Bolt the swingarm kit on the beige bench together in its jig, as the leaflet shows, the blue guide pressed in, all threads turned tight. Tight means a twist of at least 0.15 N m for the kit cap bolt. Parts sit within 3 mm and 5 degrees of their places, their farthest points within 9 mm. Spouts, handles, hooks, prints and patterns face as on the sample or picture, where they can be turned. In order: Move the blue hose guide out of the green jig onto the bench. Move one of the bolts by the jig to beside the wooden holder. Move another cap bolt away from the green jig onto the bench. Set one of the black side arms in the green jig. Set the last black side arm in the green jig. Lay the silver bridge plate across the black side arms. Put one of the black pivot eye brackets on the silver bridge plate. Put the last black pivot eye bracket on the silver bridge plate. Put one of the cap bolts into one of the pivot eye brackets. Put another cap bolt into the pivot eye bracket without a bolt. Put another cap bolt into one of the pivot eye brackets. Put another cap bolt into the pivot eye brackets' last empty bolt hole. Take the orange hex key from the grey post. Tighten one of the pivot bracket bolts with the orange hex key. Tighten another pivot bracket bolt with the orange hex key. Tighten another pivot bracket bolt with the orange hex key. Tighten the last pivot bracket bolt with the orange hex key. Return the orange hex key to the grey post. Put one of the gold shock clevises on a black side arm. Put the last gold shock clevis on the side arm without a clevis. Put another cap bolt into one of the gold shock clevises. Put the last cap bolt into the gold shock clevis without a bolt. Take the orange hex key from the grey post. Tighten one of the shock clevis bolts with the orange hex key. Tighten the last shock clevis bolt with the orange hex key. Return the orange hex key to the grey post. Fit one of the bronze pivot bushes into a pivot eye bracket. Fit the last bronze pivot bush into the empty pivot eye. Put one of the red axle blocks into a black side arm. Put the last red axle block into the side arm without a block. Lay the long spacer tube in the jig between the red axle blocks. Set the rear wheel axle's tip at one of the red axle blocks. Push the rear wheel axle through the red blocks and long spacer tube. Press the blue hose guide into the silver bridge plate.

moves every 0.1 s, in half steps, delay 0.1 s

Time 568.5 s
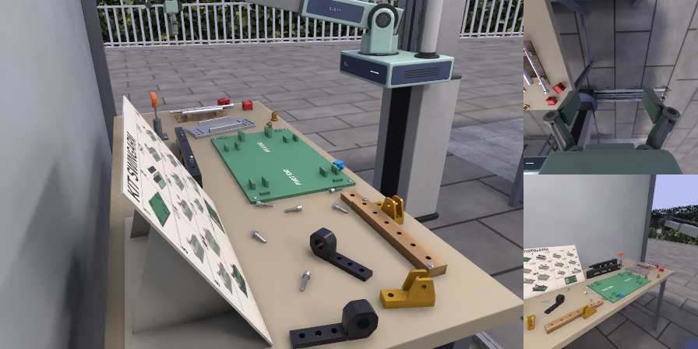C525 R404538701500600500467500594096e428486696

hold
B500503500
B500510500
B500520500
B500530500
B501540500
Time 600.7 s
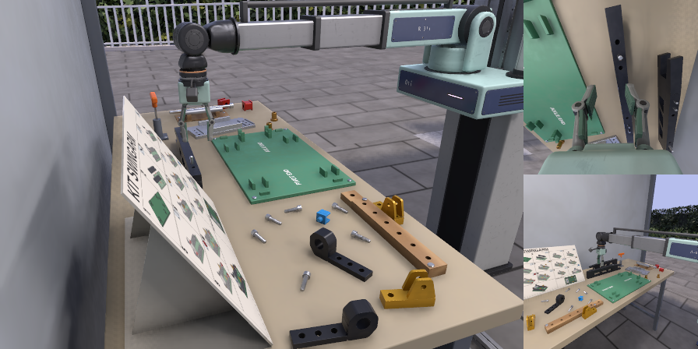C525 R458578483498600498402498481048e484522492

R438522583506480497500
R459534556
R478534528
R494524509
R499514501
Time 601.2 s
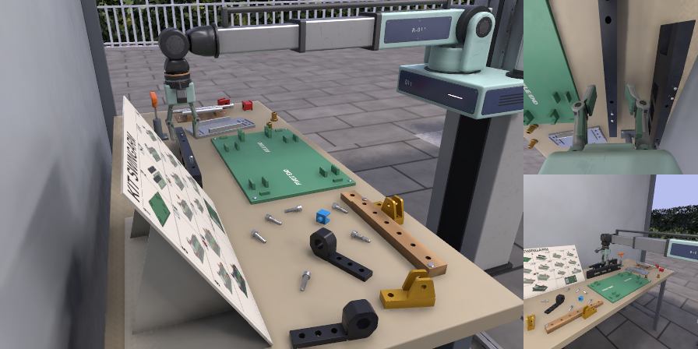C525 R448583497500600500405501470048e472525504

hold
hold
hold
R500516500
R500536500
R500552500
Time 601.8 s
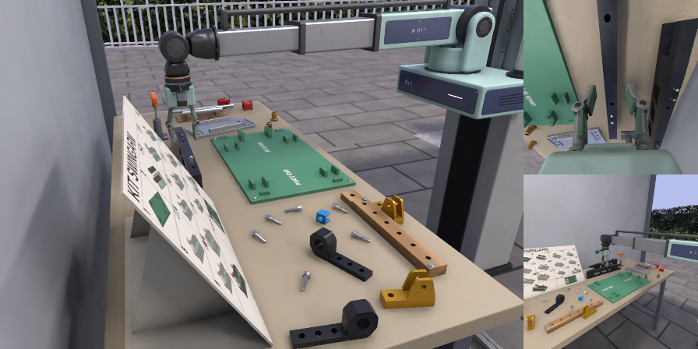C525 R448584497500600501405500470048e472527504

R500556500
R500550500
R500538500
R500522500
hold
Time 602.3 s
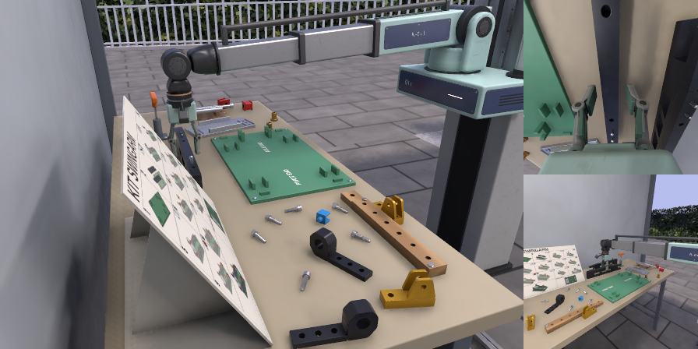C525 R448595497500600501405500470048e472537504

hold
hold
R500500500499500501460
R500500500499500501460
R500500500500500500460
R500500500500500500463
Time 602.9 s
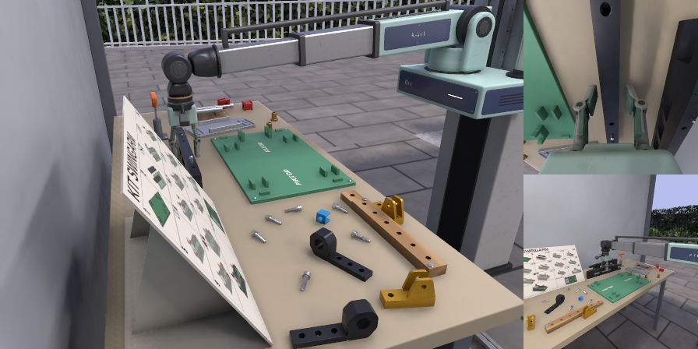C525 R448596497500600500405500470037e472538505

hold
hold
R500498500
R500482500
R504462499
R525438500
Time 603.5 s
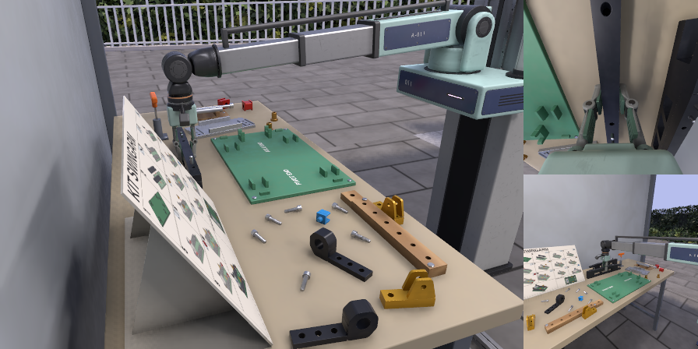C525 R448596497500600500405500470024e472538505

R555424501
R589424503500498500500
R613438502
R627458502
R627476502500498500500
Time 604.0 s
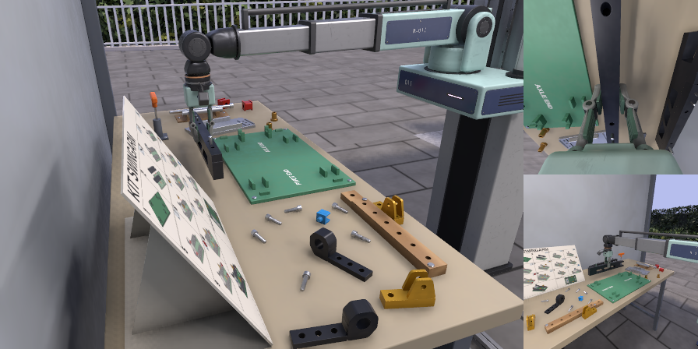C525 R463583497500600500405500469024e484527505

R617496503
R598512503
R566522501499498499500
R533526501
R510516501
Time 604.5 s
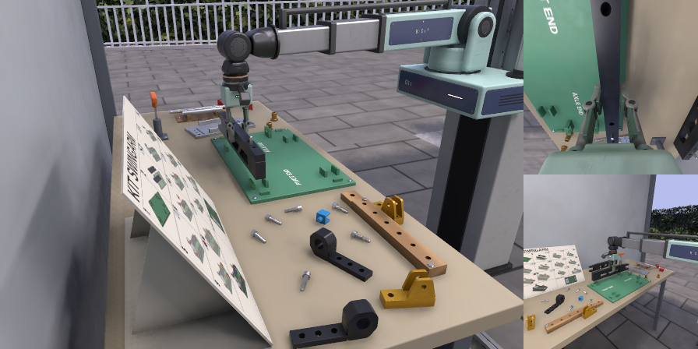C525 R485585497500600500405500468024e508527506

hold
hold
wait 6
R501498501
R503506500
R503512500
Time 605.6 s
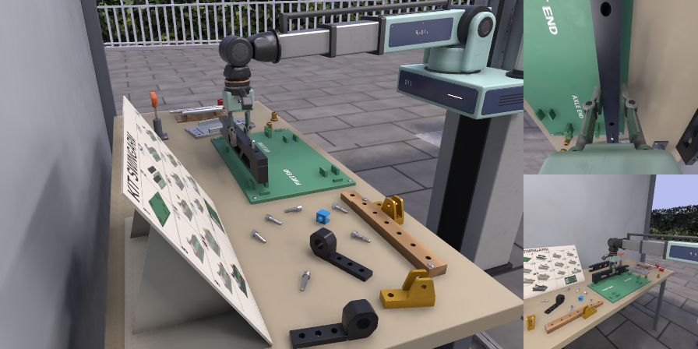C525 R485588497500600500405500468024e509530507

R503514500
R500512500
R500512500
R500510500
R501510501
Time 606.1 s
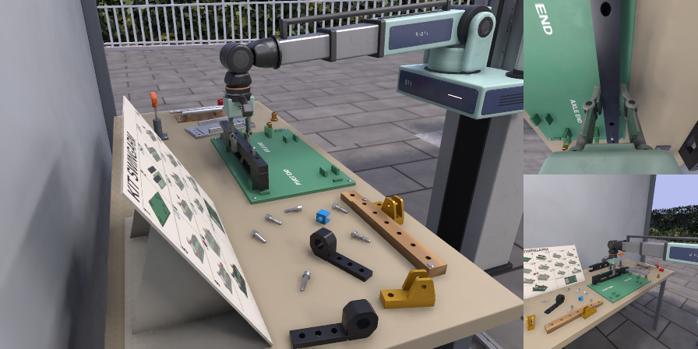C525 R486592497500600500405500468024e509534507

hold
R501498501
hold
hold
R501504501500500500524
hold
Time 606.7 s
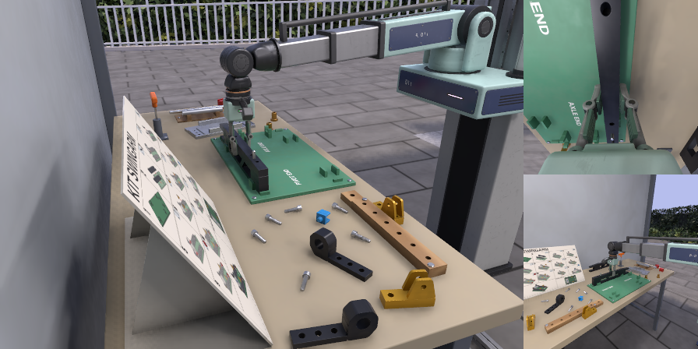C525 R486594497500600500405500468024e509535507

hold
hold
hold
hold
R499490499
R500470500
